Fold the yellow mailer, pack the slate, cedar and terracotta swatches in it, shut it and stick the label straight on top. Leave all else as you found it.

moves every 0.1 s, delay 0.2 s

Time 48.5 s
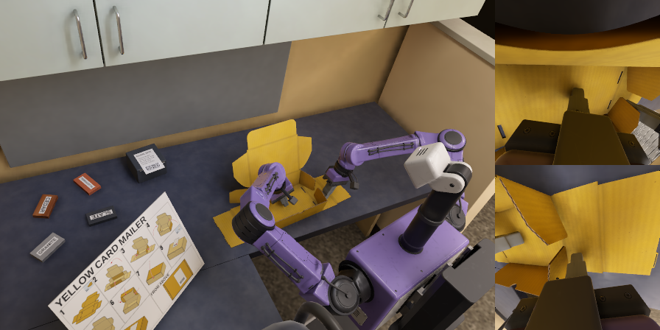C545 R608792510472595484582533548000e705722518 L570796500538590520581457540000e528715415

R548497548510498481500e509495495
R547503546509498482500
R543508541508498484500
R531508530506499488500
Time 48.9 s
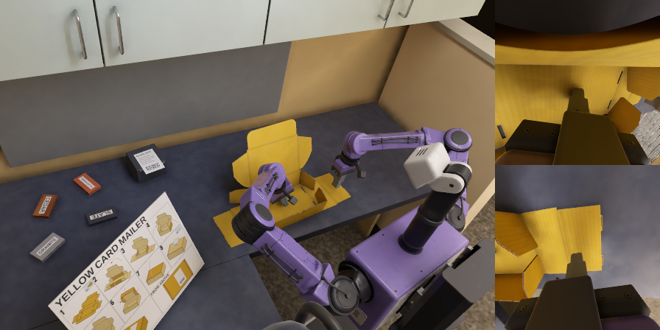C545 R620789521488599492584514552000e709719516 L570796500538590520581457540000e528715415

R518506518504499493500
hold
hold
hold
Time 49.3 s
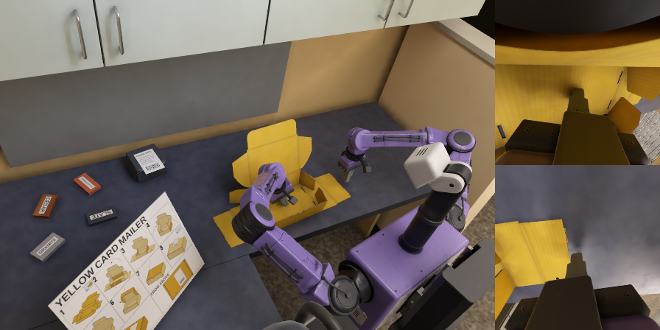C545 R633791533504600500584496554000e711719515 L570796500538590520581457540000e528715415

R499501501
hold
hold
R498501501
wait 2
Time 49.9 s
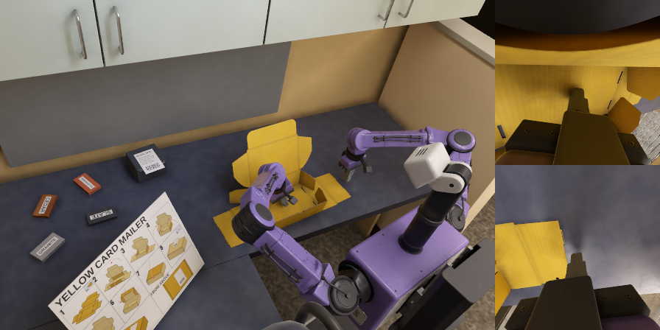C545 R634791533505600501584495554000e711719515 L570796500538590520581457540000e528715415

hold
R496510500
R494517499
R493521498
R493518498
R492513498
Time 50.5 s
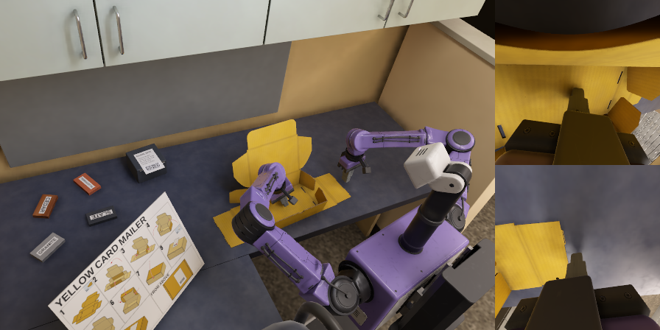C545 R633792533505600501584495554000e710719516 L570796500538590520581457540000e528715415

R492508497
R491504497
R491503496 L501509501
R491503497
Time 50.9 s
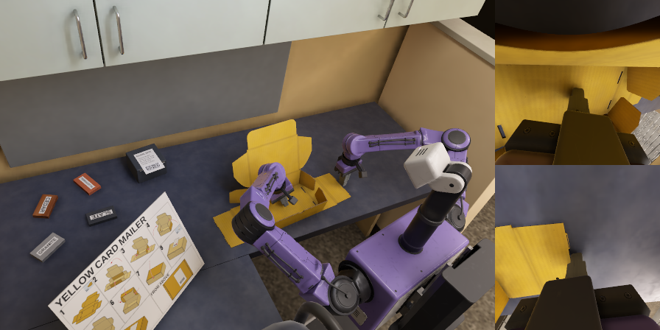C545 R631797532505600501584495554000e707720517 L570796500538590520581457540000e528715415

R491502496 L502509502
hold
hold
hold
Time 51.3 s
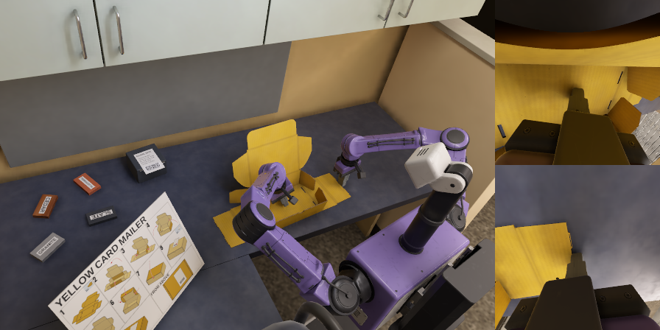C545 R630797532506600502584494553000e705719517 L570796500537591520581458540000e528714415

hold
R494501498500499503500
R495499499502499504500e508506500
R495498499506499507500
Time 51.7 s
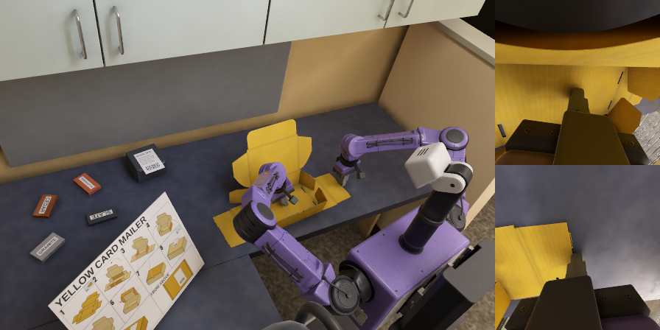C545 R630797532507600503584493553000e705718517 L570796500537591519581458541000e528714415

R495496499510500509500
R496495498510504510500
R496495497507508511500
R496493497503507511500 L503510501
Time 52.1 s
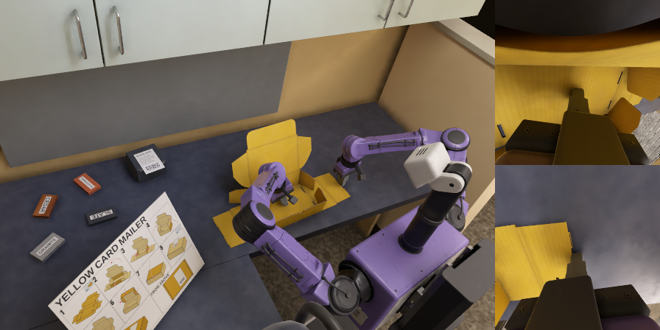C545 R630796532504600508584493553000e708720517 L569796501537591519581458541000e528714415

R496491497500504511500
R495488497497501513500
R494487496495498514500 L503509501
R492485496493496516500
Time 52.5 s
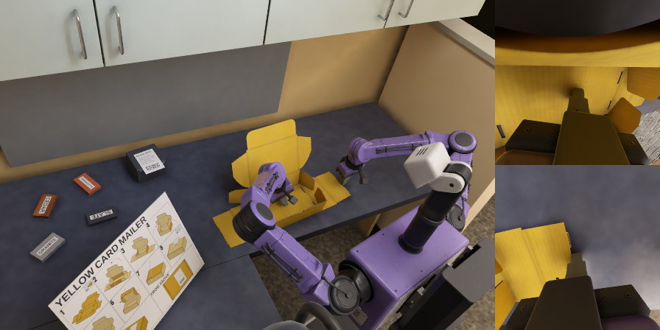C545 R630794532495599515588498547000e713721515 L569796501537591519581458540000e528714415

R490485495491494517500
R487484493489493518500
R484484490487493518500
R476483486484494518500
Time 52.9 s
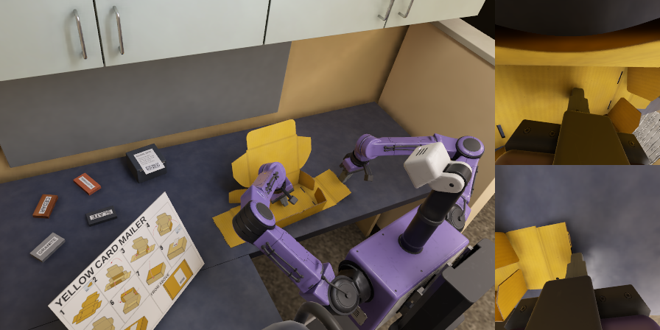C545 R628791531482598511587510548000e721725513 L569796501537591519581458540000e528714415

R468484481482495516500
R461488477484497509500e480494510
R459497475488498500500
R470509484492500493500
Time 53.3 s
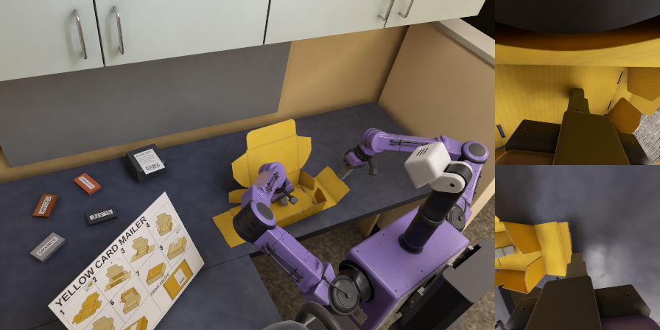C545 R623784528462592496579535551000e725728511 L569796501537591519581458540000e528714415

R485524492496500488500
R497534499500501484500
R505537504504501482500
R506532505507501482500e470489506
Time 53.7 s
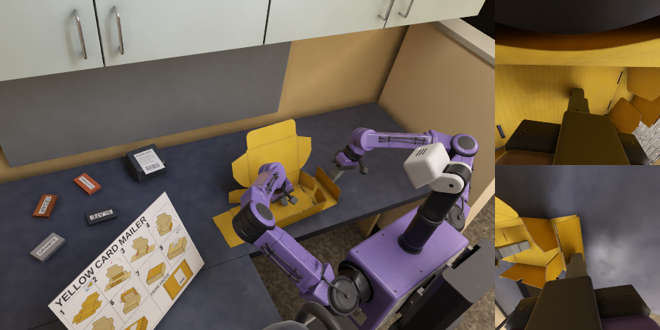C545 R613785522465592486579538548000e714723515 L569796501537591520581458540000e528714415

R505526504508500483500e469489505
R502519503509500483500e467487503
R500514501509500484500
R497508501508500486500
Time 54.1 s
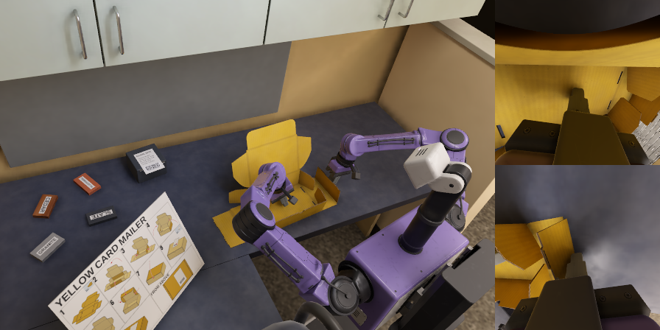C545 R615794523482598490585520548000e705720518 L569796501537591520581458540000e528714415

R496503499506500490500
R495502498
R494502498502500497500
hold
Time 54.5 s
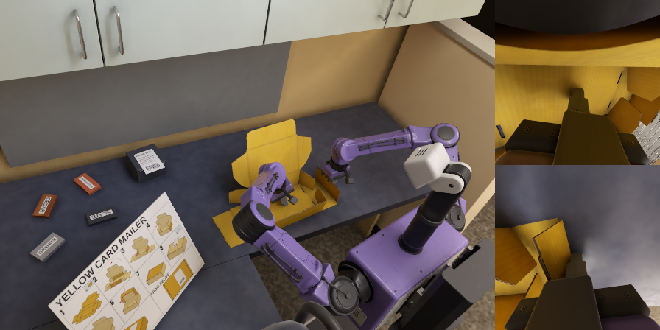C545 R615797523496600498587504549000e695715518 L569796501537591520581458540000e528714415

hold
hold
hold
R496501499
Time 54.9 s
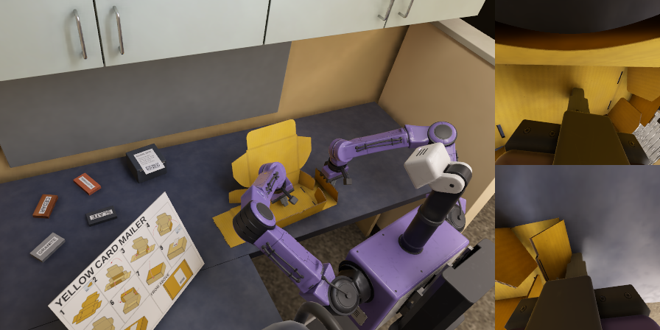C545 R614797523501600501587499549000e692714518 L569796501537591519581458540000e528714415

R496499499
R496496499498500502500
R496493499497500503500 L503509501
R495489499495500507500
R495486498493499511500
R493483497491499518500
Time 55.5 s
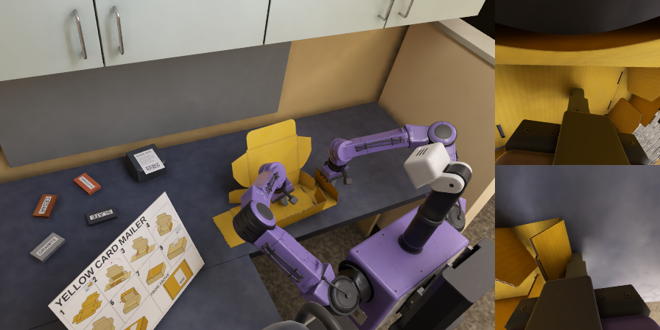C545 R614796523501600500587499549000e693714517 L569796501537591519581458541000e528714415

R491480496489499525510e547524500 L502509500
R489480495487499529500e551531499
R487482494486499531528 L501510500
R485485493487498531500
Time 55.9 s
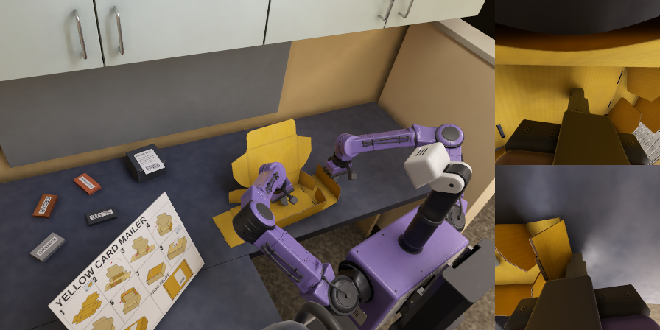C545 R614792522490599494586512549000e702717517 L569796501537591519581458540000e528714415

R481488491488498530529 L502511500
R478480492491498527500
R476473490494498523510
R471472487498499517500
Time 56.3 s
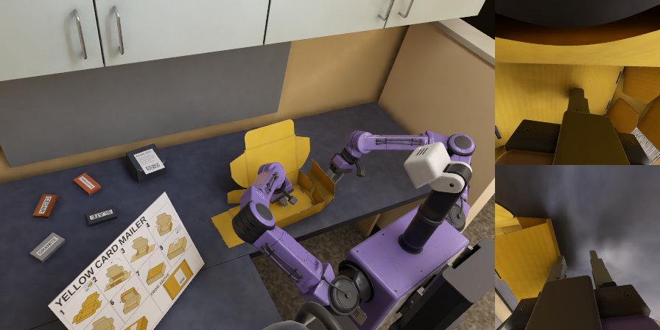C545 R610786520457588481575547546060e715726516 L569796500538591520581458540000e528714415

R468478484501499510500
R465488484505500505500
R464497486508501501500e468485508
R465503488513502496500
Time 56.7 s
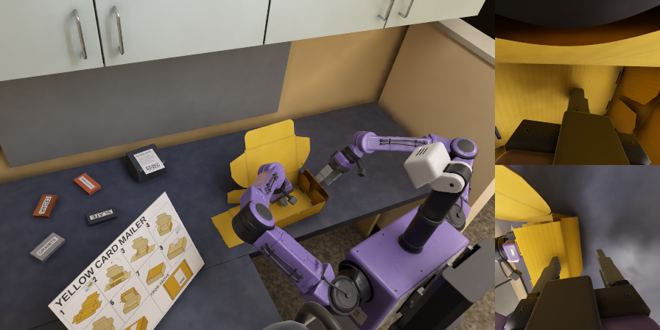C545 R603779517441578477564562545070e717728516 L569796500538591520581457540000e528714415

R467506490517504491489
R473511495523506488500
R481515500525507486500
R490514503521506490500
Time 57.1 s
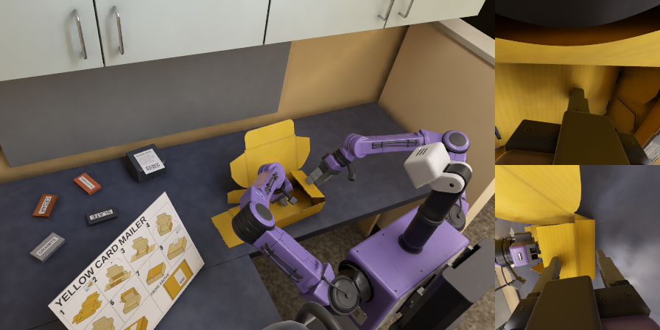C545 R592778513442580486566556551069e706721518 L569796500538591520581457540000e528714415

hold
hold
hold
R499502502501500499500
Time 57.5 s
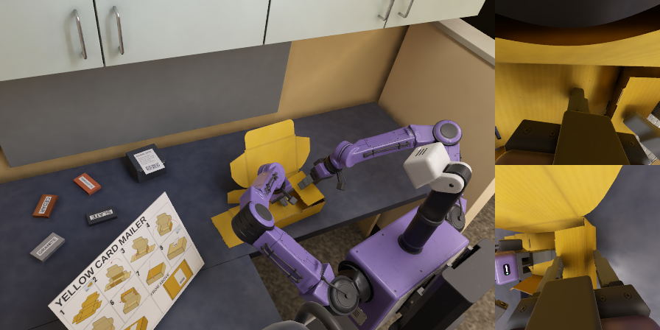C545 R587781512452587508574536557059e694710516 L569796500538590520581457540000e528714415

R499502502
hold
hold
R499507504505502499500
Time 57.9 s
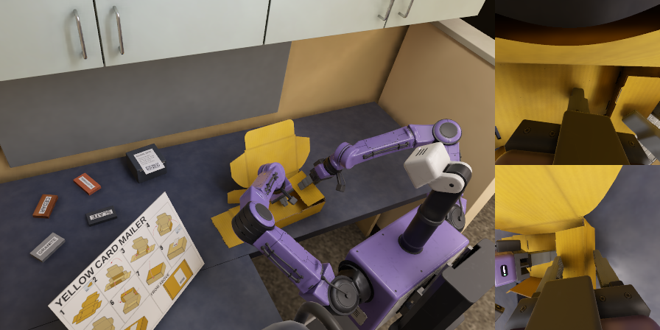C545 R587782512453587510575534557059e693709515 L569796500538590520581457540000e528714415

R500512507511503497487e487491496
R501516509515505495500
R502516510517507492476
R504515511518509490500 L501506500
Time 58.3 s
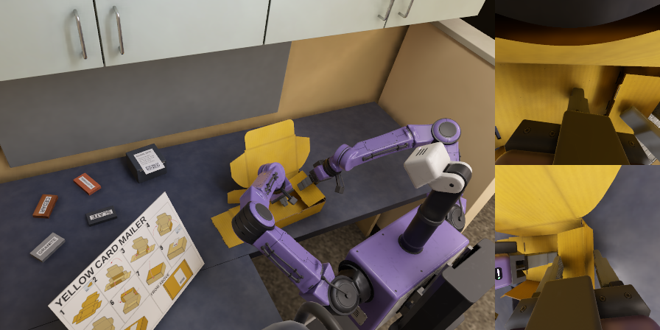C545 R587783513454588514576531557059e691708515 L569796500538590520581457540000e528714415

R504515510517509489492 L501504500
R506517511515509488500
R508520513511508488490 L501504500
R508520513508507490490
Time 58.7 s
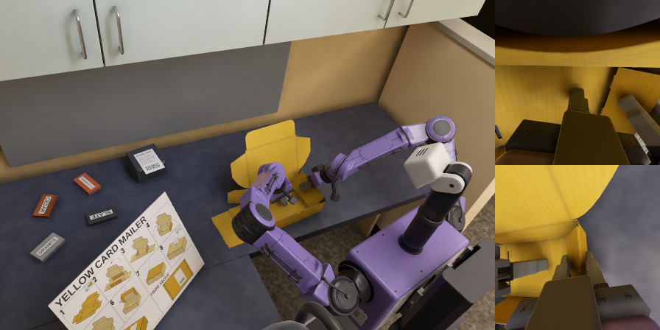C545 R588786515464587534583513555031e683702511 L569795500538590520581457540000e528714415

R507519512504505493490
R506521512503503495490e488506501 L501505501
R505523511502502496490
R504526511502502496490
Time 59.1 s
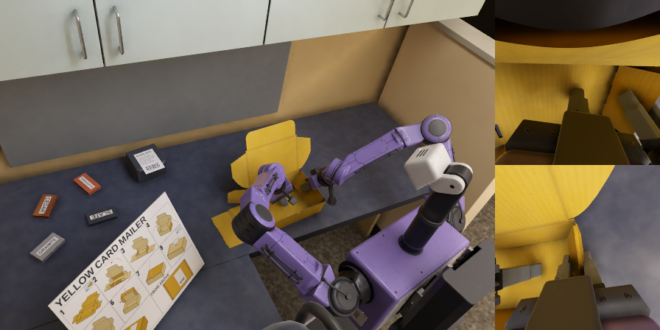C545 R589787515472586542586504551024e676698508 L569795500538590521581457540000e528714415

R504528510501501496490
R503528509 L501505502
R503527507 L500505502
R503523506
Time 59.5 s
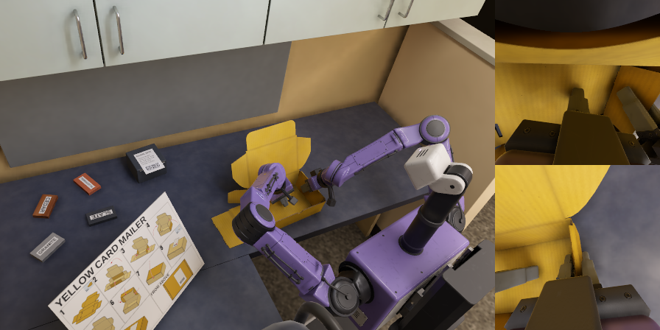C545 R589790516472586543586503550019e675699508 L569795500538590520581457540000e528714415

R502519505501501496493
R502516505
hold
hold
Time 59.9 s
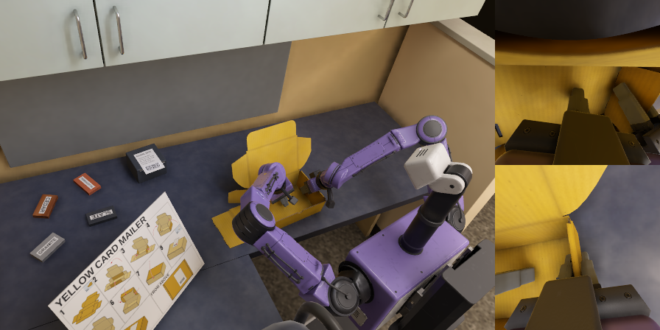C545 R590792517473586543587502550017e674700509 L570795500538590520581457540000e528714415

hold
hold
hold
hold
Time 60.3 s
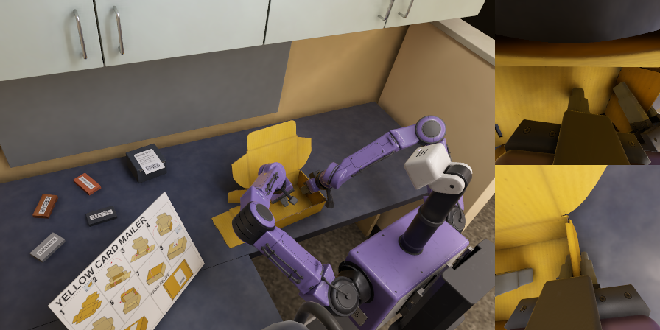C545 R590793517475587543587500549015e673700508 L570795500538590520581457540000e528714415

hold
hold
hold
hold
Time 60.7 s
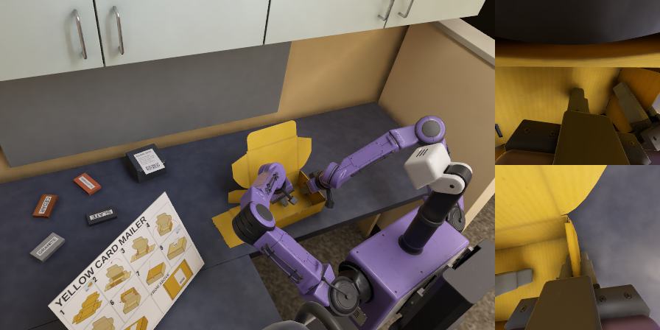C545 R590793517476587543587500549015e672700508 L570795500538590520581457540000e528714415

hold
hold
hold
R500516503 L494498505499496500500
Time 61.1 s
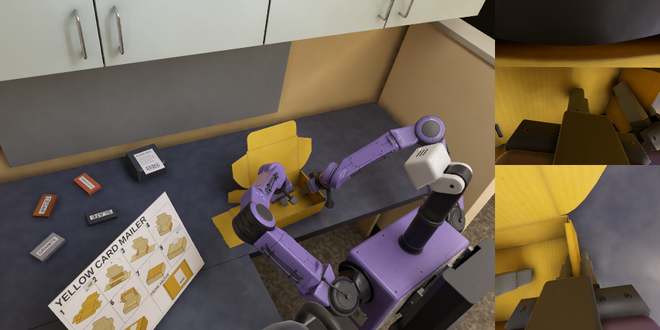C545 R590793517476587543587500549015e672700508 L570795500538590520581457540000e528714415

R499518503 L487492506499493500500
R499519502 L468486496499493500500e491497480
L451483483500495499500
R499517503 L437483469
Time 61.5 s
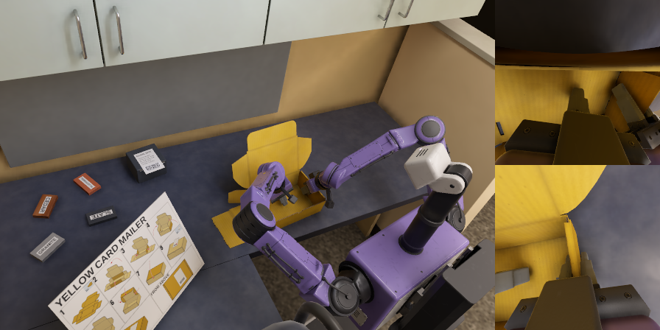C545 R590793517476587543587500549015e672700508 L568794501537591521579458544000e528714415

L429485463
L426490463500500499500e481510449
L424495464e483515455
L422501466e486518463
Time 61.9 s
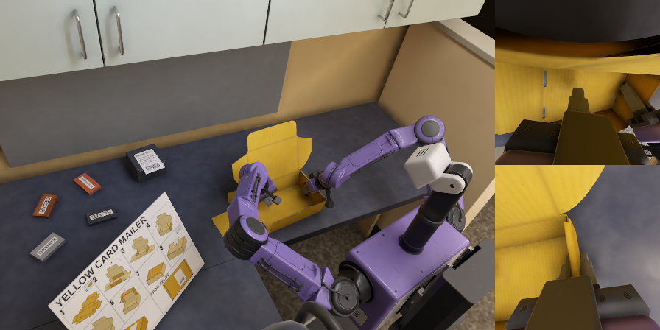C545 R590794517477588542587500549015e672700508 L552789494537590522578457546000e522714403

L421505470e489518472
L425506483
L429506501
L437505526500500500500
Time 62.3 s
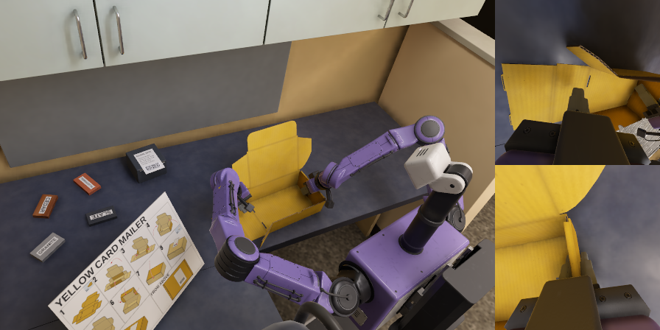C545 R590794517477588542587500549015e672701509 L527788482538590523577456546000e517718390

L445505547
L457504558501500499500
L469504562501500498500
L492505559501500493500
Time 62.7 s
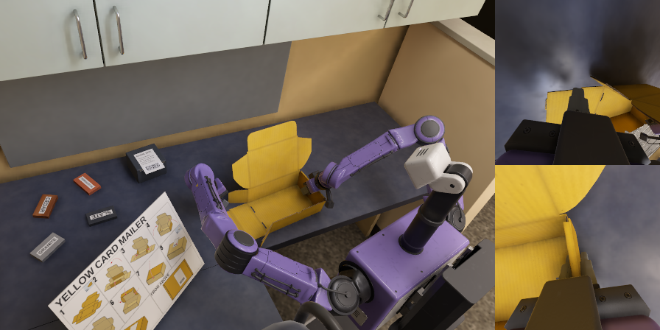C545 R590794517477588542587500549015e672700509 L508789489538590523577456546000e517723398

L520506554501499486500
L541507538503499480500
L551507516506499475500
L547506498508498476500e478505465
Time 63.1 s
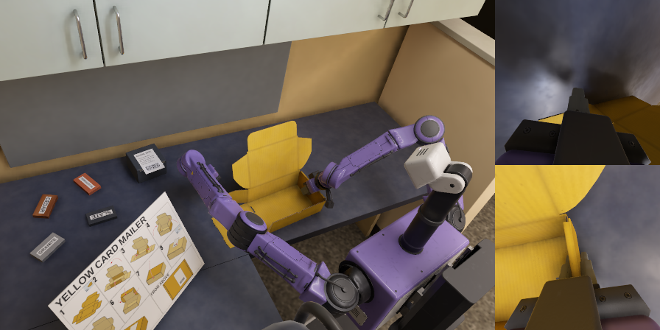C545 R590794517477588542587500549015e672700508 L506789505545586523573449546000e525733421

L533504492507498482500
L519502495504499489500
hold
hold
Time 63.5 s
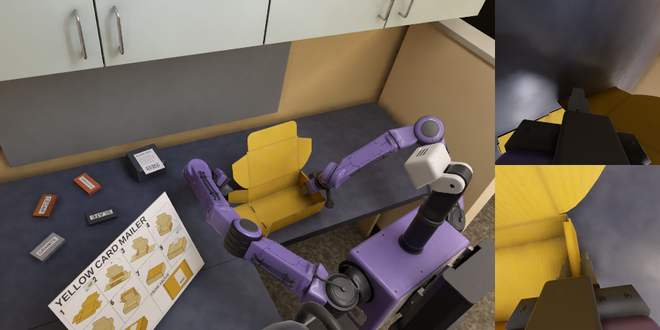C545 R590794517477588542587500549015e672701509 L519791505563572529559432543000e523736418

hold
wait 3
L498503503
L498504504
hold
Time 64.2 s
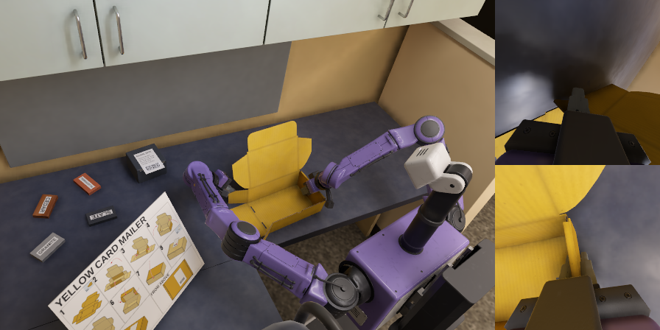C545 R590794517477588542587500549015e672701508 L521791505565570530557430542000e521737416

hold
hold
hold
R499516504
R499518504
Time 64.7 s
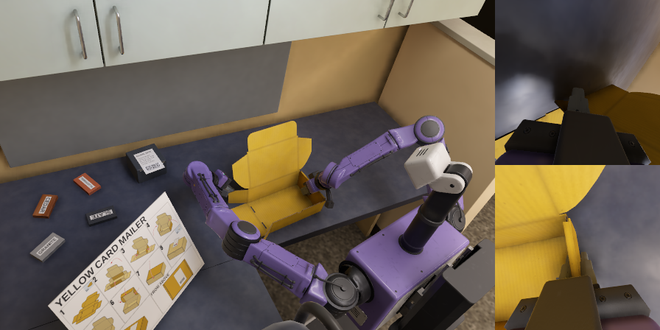C545 R590794516477588541587500549015e672701509 L520791506565570530557430542000e522737416

hold
hold
hold
hold
hold
hold
hold
hold
R499518504
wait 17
R500518504
hold
hold
hold
hold
hold
hold
hold
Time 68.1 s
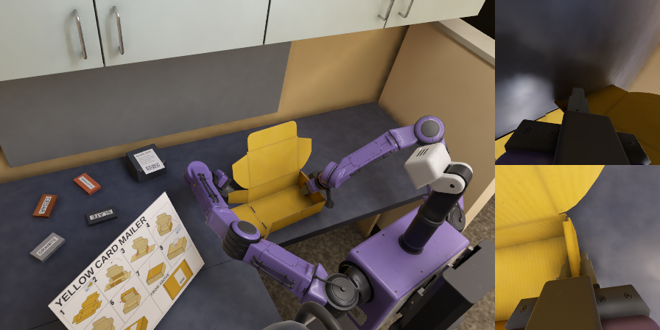C545 R590794516477588540587500549015e672701509 L520791506565570530557430542000e522737416

hold
hold
hold
hold
hold
hold
hold
hold
hold
hold
hold
R500518505
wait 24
R500515505
R500511505
R500508505
R500505505504500502490
Re498502501
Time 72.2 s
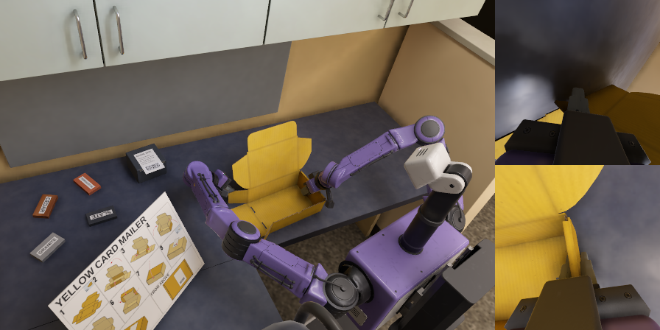C545 R590794516477589540587501550014e672701509 L520791506565570530557430542000e522737416

hold
hold
hold
R499505504
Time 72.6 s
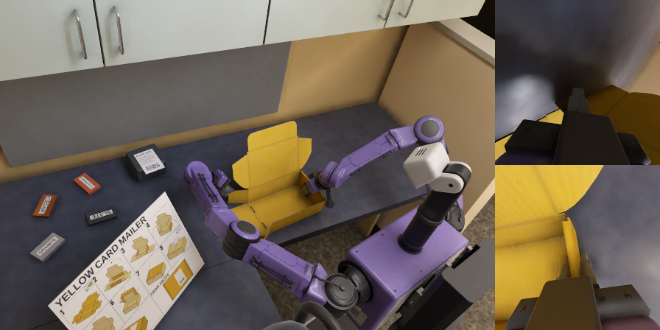C545 R590794516477589540587501549014e673701509 L520791506565570530557430542000e522737416

hold
hold
R499507504
R499509504
R499511504
R499513503
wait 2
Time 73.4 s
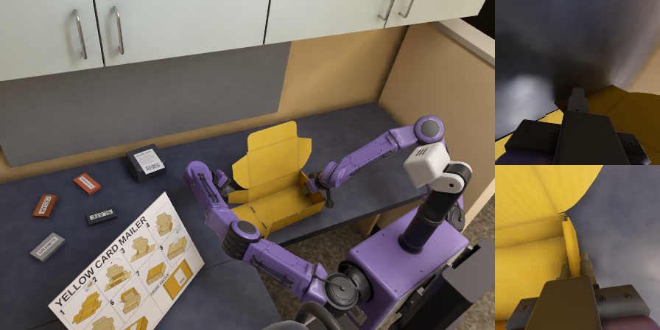C545 R590794516477589540587501549014e673701509 L520791506565570530557430542000e522737416

hold
hold
hold
R499501502500500500500
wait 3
R500500500500500500500
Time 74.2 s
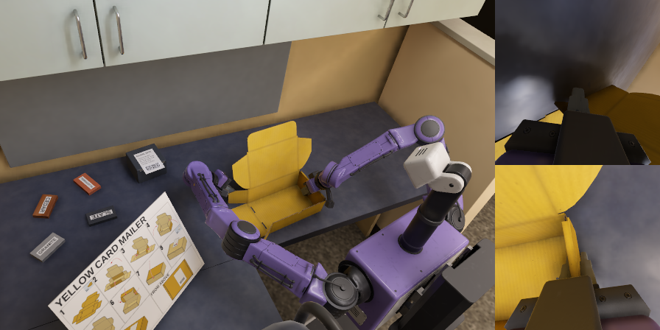C545 R590794516477589540587501549013e673701509 L520791506565570529557430542000e522737416

hold
hold
hold
R500500500501500501510
hold
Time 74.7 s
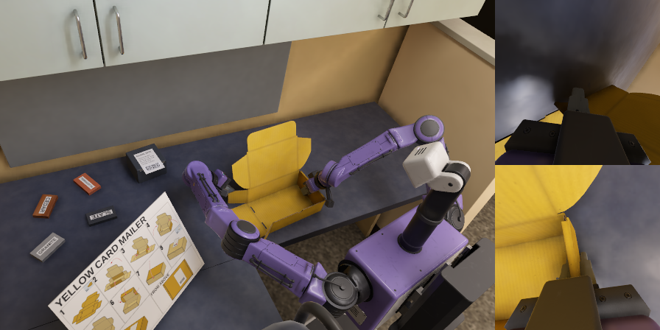C545 R590794516477589539587501549013e673701509 L520791506565570529557430543000e522737416

R500503501 L500501500
R500509503506500502500
R499512505510500504500
R499511506511500505490
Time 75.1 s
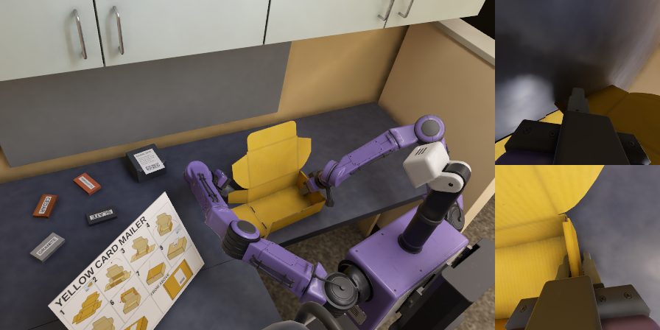C545 R590794516477589539587501549023e673701509 L520791506565570529557430543000e522737416

R499511505510500505486
R500511505508500504500
hold
hold
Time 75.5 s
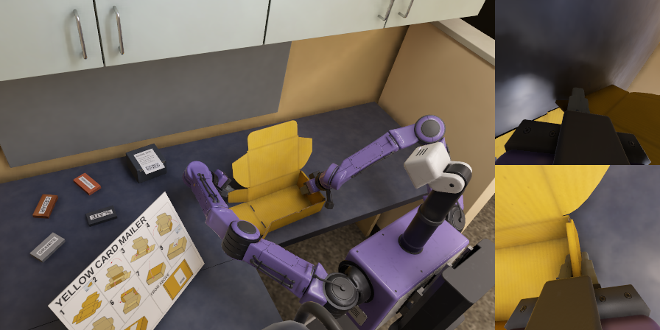C545 R590793517474586544587501549017e672699508 L520791506565570530557430542000e522737416

hold
R500512505507500502504
hold
hold
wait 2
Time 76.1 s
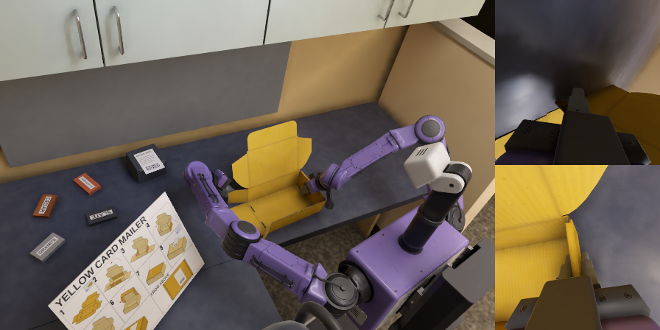C545 R589793517473586544587502550016e672699507 L520791506565570530557430542000e522737416

hold
R501514505
R501516505
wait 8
R501517506
hold
hold
hold
hold
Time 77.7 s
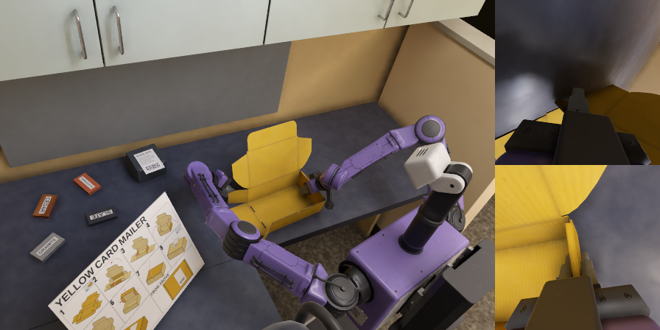C545 R589793517473585545587502550016e672699507 L520791506565570530557430542000e522737416

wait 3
R501512504506500501510
R500507502505499501500
R500502502503500500500
R500498502502500499483
